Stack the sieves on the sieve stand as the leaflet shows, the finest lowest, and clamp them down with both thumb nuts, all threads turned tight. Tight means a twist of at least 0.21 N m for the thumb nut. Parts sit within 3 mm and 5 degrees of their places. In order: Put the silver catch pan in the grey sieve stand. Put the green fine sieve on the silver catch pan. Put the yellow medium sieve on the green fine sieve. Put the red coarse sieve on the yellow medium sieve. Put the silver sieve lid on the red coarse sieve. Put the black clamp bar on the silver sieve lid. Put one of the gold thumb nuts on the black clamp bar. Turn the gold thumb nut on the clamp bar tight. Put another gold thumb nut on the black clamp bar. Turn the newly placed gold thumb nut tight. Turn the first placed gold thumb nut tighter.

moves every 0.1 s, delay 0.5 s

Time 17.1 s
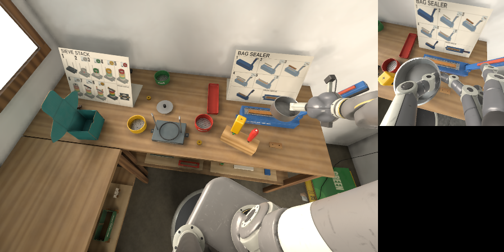C561 R612639349496579561600501505000t500487675i530599675m500506677r470595676e561521252

B502500582
B503500581
B503500579
B502500577
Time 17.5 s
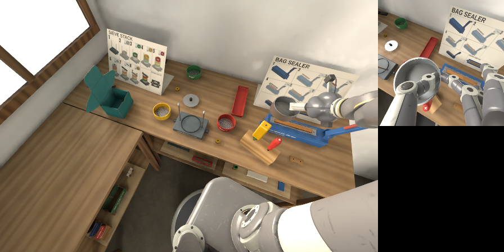C561 R611639349496579561600501505000t500487675i530599675m500506677r470595676e561521252

B502500574
B502500570
B502500565
B501500559
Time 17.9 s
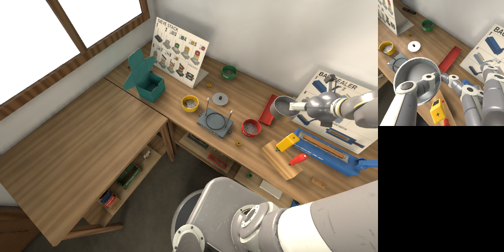C561 R612639349496579561600501505000t500487675i530599675m500506677r470595676e561521252

B501500554
B501500548
B502500541
R501500499 B501500533
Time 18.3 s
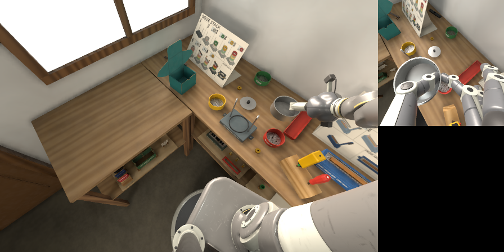C561 R612639349496579561600501505000t500487675i530599675m500506677r470595676e561521252

B501500526
R501499499 B501500518
B500500509
R501500500
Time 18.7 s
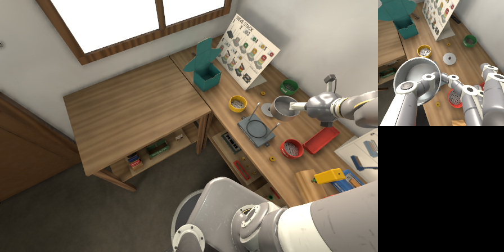C561 R612639349496579561600501505000t500487675i530599675m500506677r470595676e561521252

hold
hold
hold
hold
